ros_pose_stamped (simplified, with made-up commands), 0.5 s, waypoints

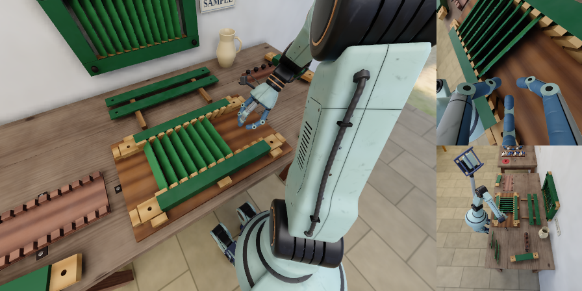R 299 -147 71, 6 64 -77, 22 -76 -61, 32, tips 0 -24 147, 20 12 147, -21 12 146. Base. Head -37 56. Camera 34 168 517, 45 -33 -83, -60 -80 0
pose: {position: {x: 0.2993, y: -0.1475, z: 0.0713}, orientation: {x: -0.936, y: -0.093, z: -0.067, w: 0.333}}
gripper: {position: 0.0315}
thumb: {thumb_x: 0.0000, thumb_y: -0.0242, thumb_z: 0.1466}
index: {index_x: 0.0201, index_y: 0.0118, index_z: 0.1465}
middle: {middle_x: -0.0207, middle_y: 0.0118, middle_z: 0.1464}
base: {forward: 0.0000, left: 0.0000, turn_left: 0.000}
head: {pan: -0.641, tilt: 0.981}

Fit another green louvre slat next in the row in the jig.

pose: {position: {x: 0.2302, y: -0.2768, z: 0.0767}, orientation: {x: -0.910, y: -0.368, z: -0.082, w: 0.170}}
gripper: {position: 0.0313}
thumb: {thumb_x: 0.0000, thumb_y: -0.0248, thumb_z: 0.1459}
index: {index_x: 0.0201, index_y: 0.0116, index_z: 0.1467}
middle: {middle_x: -0.0203, middle_y: 0.0118, middle_z: 0.1465}
base: {forward: 0.0000, left: -0.0002, turn_left: 0.000}
head: {pan: -0.639, tilt: 0.981}
